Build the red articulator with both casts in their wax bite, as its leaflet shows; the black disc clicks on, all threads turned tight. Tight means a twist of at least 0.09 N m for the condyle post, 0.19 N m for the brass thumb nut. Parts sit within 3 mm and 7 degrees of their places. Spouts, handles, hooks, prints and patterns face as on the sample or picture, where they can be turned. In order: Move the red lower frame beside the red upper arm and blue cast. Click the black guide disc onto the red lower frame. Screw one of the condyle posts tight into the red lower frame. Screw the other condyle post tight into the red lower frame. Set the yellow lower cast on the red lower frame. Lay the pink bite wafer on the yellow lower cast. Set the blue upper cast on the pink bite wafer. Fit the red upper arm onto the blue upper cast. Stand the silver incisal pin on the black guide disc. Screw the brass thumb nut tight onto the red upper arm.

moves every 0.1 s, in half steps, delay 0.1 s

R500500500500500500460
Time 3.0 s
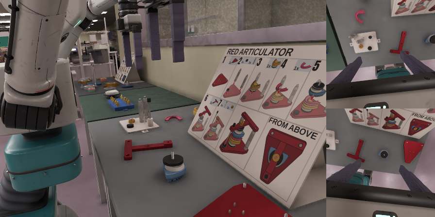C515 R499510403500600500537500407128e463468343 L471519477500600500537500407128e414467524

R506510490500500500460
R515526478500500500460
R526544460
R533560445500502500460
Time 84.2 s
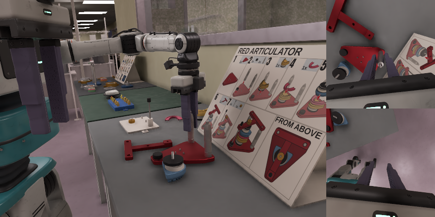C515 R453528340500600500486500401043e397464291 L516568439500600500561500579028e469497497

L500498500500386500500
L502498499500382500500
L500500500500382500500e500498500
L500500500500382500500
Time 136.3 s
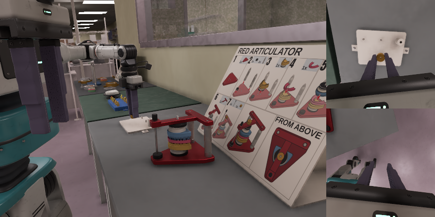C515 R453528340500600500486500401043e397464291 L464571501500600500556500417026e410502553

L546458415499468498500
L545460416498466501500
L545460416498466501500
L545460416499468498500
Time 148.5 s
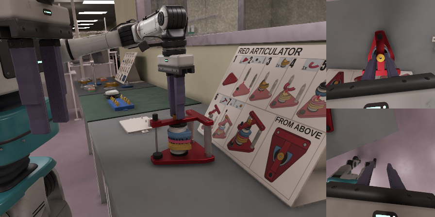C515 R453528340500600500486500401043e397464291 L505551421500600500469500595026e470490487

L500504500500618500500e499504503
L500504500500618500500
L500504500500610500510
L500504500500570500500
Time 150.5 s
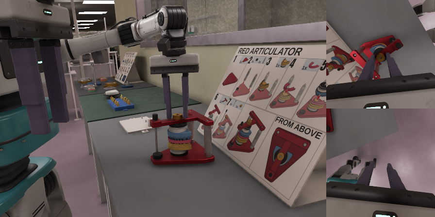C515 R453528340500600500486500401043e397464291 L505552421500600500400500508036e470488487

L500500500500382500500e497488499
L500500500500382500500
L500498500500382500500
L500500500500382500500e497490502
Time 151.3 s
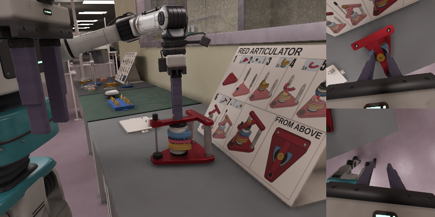C515 R453528340500600500486500401043e397464291 L505551421500600500514500401036e469484486

L500500500500382500500e496486497
L500500500500382500500
L499500498500382500500e495484496
L500500500498382501500
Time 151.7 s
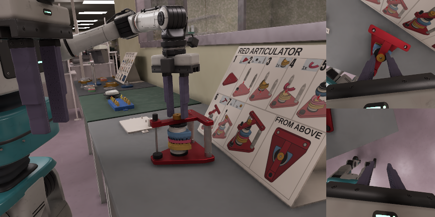C515 R453528340500600500486500401043e397464291 L505551421500600501586500450036e468481486

L500498500499390498483
L500500500500432500500
L499500498500476500500
hold
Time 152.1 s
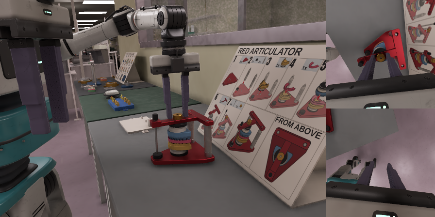C515 R453528340500600500486500401043e397464291 L505551421500600500598500521036e467479485

hold
hold
L501500502500500500492
hold
hold
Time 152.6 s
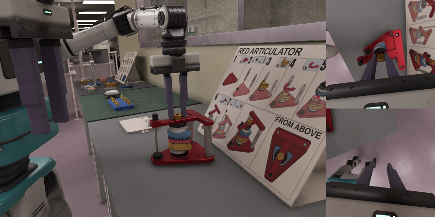C515 R453528340500600500486500401043e397464291 L505551421500600500597500523027e467479485

L500500500
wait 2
L500502500
L500504500500510500500
L500504500500550500500e501504502
L500504500500594500500
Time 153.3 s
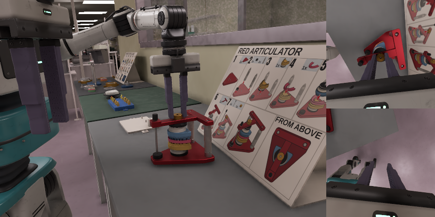C515 R453528340500600500486500401043e397464291 L505551421500600500599500515027e468479485

L500504500500614500500e504512503
L500504500500618500500
L500504500500620500500
L500504500500620500500e504514503
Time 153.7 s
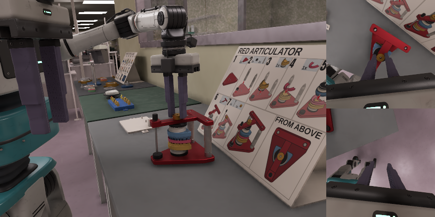C515 R453528340500600500486500401043e397464291 L505551421500600500577500436027e468481486

L500504500500620500500
L500504500500620500500
L500504500500620500500e503510501
L500504500500618500500
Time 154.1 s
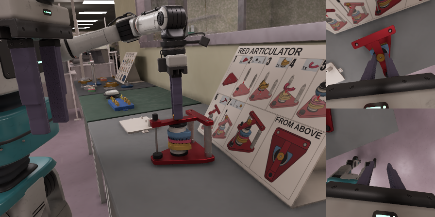C515 R453528340500600500486500401043e397464291 L505551421500600500498500400027e469484487

L500504500500618500500
L500504500500620500500e503510501
L500504500500620500500
L500504500500620500500
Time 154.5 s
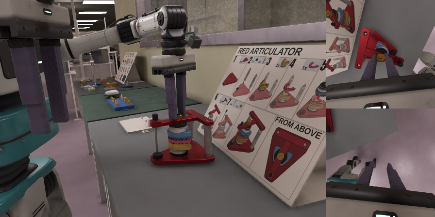C515 R453528340500600500486500401043e397464291 L505551421500600500420500439027e469486487

L500504500500620500500e502506499
L500504500500610500500
L500504500502570499500
hold
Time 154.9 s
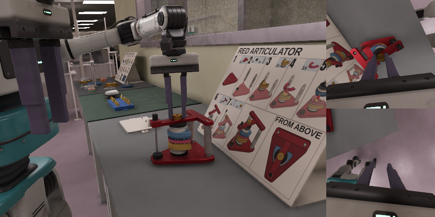C515 R453528340500600500486500401043e397464291 L505551421500600500401500517027e470488487

hold
hold
L500504500500550500500
L500504500500600500500
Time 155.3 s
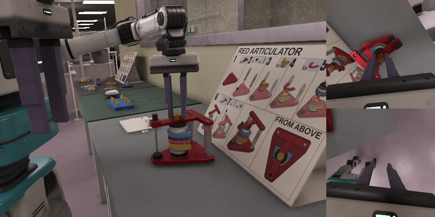C515 R453528340500600500486500401043e397464291 L505551421500600500404500526027e470488487

L500506500500618500500e501508502
L500508500500618500500
L500510500500618500500
L500510500500620500500e501508502
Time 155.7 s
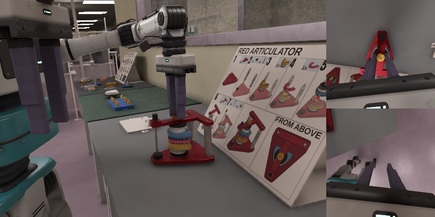C515 R453528340500600500486500401043e397464291 L505551421500600500458500591027e470490487

L500510500500620500500e502506499
L500510500500612500500e501508502
L500510500500572500500
hold
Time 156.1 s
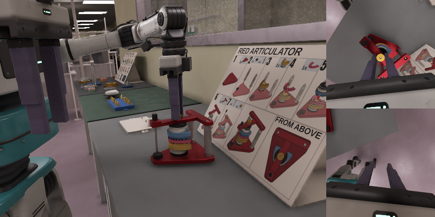C515 R453528340500600500486500401043e397464291 L505552421500600500537500593026e470491487

hold
hold
L500510500501530502500
L501510502501558502500
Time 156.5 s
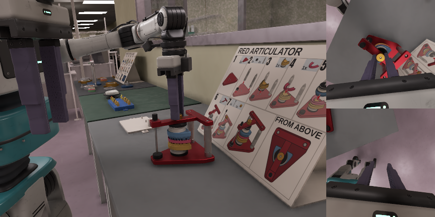C515 R453528340500600500486500401043e397464291 L505552421500600500544500590026e470491487

L501510502500568500500
L501510502500566500500
L501508502500542500500
L501508502500516500500
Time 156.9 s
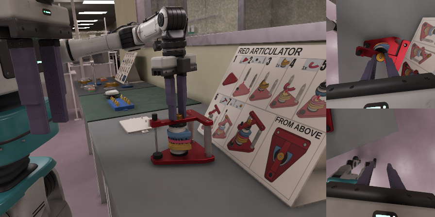C515 R453528340500600500486500401043e397464291 L505552420500600500578500562027e470493487

hold
hold
L501504502
L501502502503502501510
L501502502503502501509
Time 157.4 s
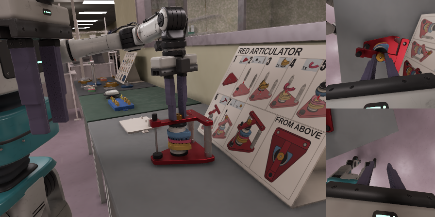C515 R453528340500600500486500401043e397464291 L505552420500600499580500560027e470493487

L501502502500502500500
hold
L500500500500492500500e498492501
L500498500500450500500e498490501
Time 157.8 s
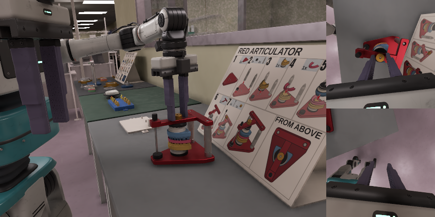C515 R453528340500600500486500401043e397464291 L505552421500600500580500560036e470493487

L500496500500406500500
L500498500500388500500
L500498500500384500500e499490498
L500498500500382500500
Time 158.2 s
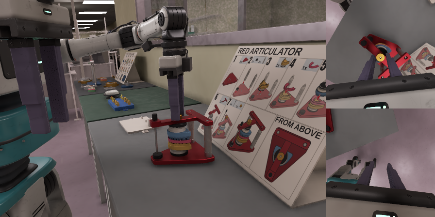C515 R453528340500600500486500401043e397464291 L505552421500600500523500597036e470492487

L500498500500382500500
L500500500500382500500e498492501
L500502500500390500484
L500500500500430500500
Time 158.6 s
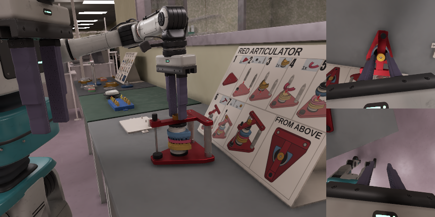C515 R453528340500600500486500401043e397464291 L506552421500600500439500579036e470490487

hold
L500500500
hold
hold
L500500500500500500492
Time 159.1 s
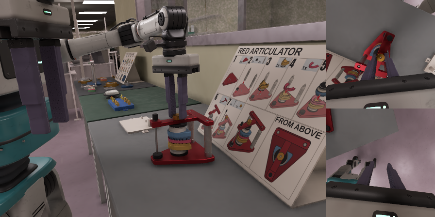C515 R453528340500600500486500401043e397464291 L505552421500600500424500565026e470490487

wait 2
L500504500
L500508500500508500500
L500510500500550500500
L502510499500588500500e500502500
L502510499500568500500e499502503
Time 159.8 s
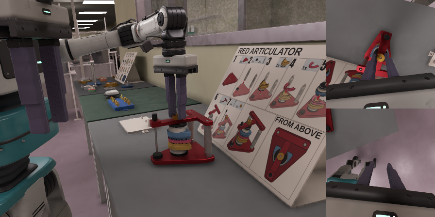C515 R453528340500600500486500401043e397464291 L505552421500600500441500581027e470490487

L502508499
L502508499500508500500
hold
hold
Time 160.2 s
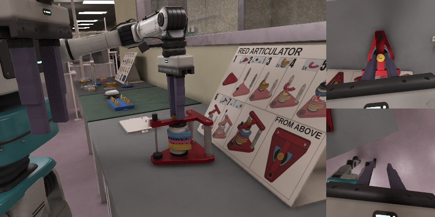C515 R453528340500600500486500401043e397464291 L505552421500600500459500591026e470490487

L502508499500552500500
L502510499500594500500
L500510500500568500500
L500508500500528500500
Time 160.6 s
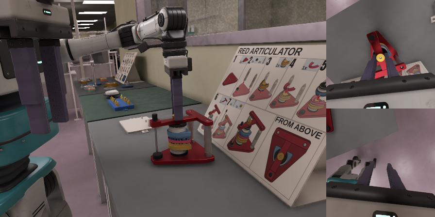C515 R453528340500600500486500401043e397464291 L505552421500600500497500600027e470491487

hold
hold
L500504500
L500500500500510500500
L500500500500542500500e501494497
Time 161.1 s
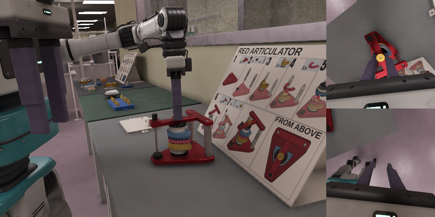C515 R453528340500600500486500401043e397464291 L505552421500600500502500600027e470492487

L500500500500572500500
L500500500500554500500
hold
hold
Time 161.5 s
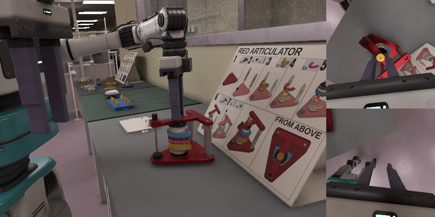C515 R453528340500600500486500401043e397464291 L505552421500600500535500593027e470492487

hold
L501500502500510500500
L501500502500514500500
L501500502500510500500
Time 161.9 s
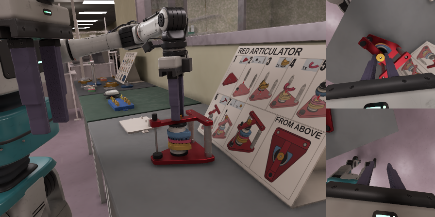C515 R453528340500600500486500401043e397464291 L505552421500600500539500592026e470492487

hold
hold
L499500503502502499512
hold
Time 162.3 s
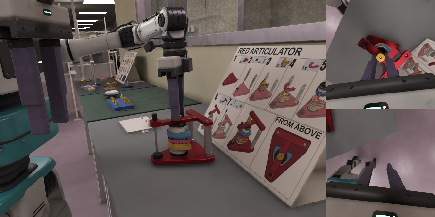C515 R453528340500600500486500401043e397464291 L506552421500600499542500591026e470492487

hold
hold
hold
hold
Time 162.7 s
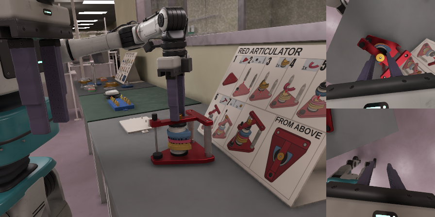C515 R453528340500600500486500401043e397464291 L505552421501600500543500590038e470492487

L499498498
L499482498
L499462498
L502444499
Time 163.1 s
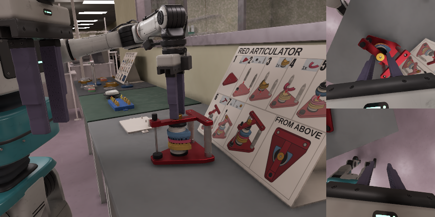C515 R453528340500600500486500401043e397464291 L505550421501600500543500590038e470491487

L500434500
L500440500e493466492
L500456500
L500476500
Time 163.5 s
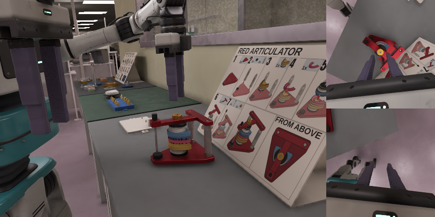C515 R453528340500600500486500401043e397464291 L506537421501600500543500590038e469485485

hold
L500500500
hold
hold
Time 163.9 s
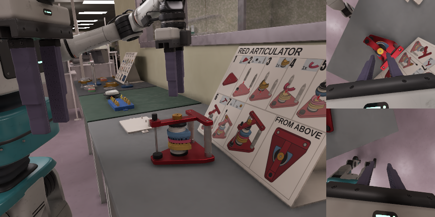C515 R453528340500600500486500401043e397464291 L506535421501600500543500590038e469483485

hold
hold
hold
hold
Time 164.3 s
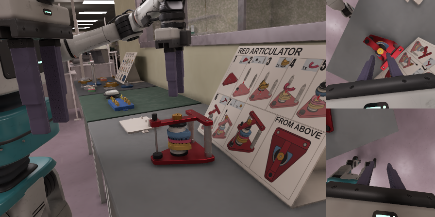C515 R453528340500600500486500401043e397464291 L505535421501600500543500590038e469483485

hold
hold
hold
hold
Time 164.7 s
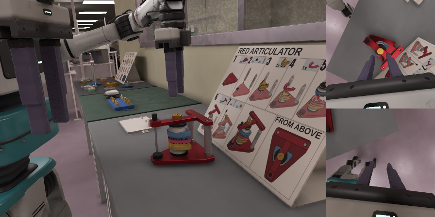C515 R453528340500600500486500401043e397464291 L505535421501600500543500590038e469483485

done
